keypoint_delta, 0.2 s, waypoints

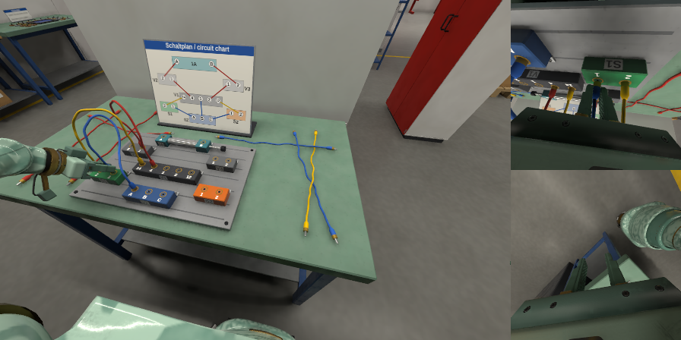R 450 322 102, -1 100 0, -71 -1 -70, 34. L -472 427 405, 29 76 58, -89 -1 45, 13. Base. Head 12 47. Camera 498, 0 73 68, 100 0 0

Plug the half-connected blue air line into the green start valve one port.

R500500502499499499499499499 L501518501510501492487501504 B500500499 E500500
